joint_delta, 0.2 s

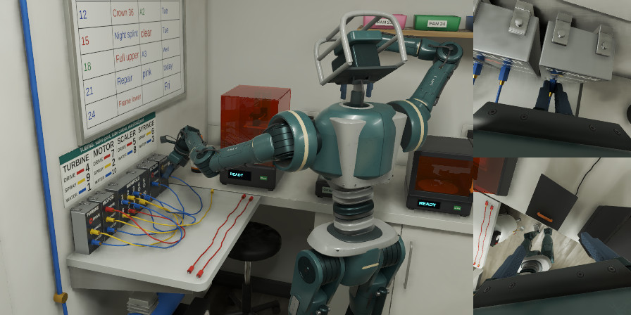R joints -12 133 44 109 139 -96 44, 332 -251 428, 0 0 -100, 0 -100 0, 110. L joints 60 29 -45 51 26 -79 60, 664 404 80, 33 37 -87, 74 -67 0, 12. Torso joints 500. Base. Camera -1064 913 773, 85 -41 -33, -42 -91 2

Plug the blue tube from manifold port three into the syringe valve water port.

R495505501496501502499500 L514489499455494526484488 B500500500
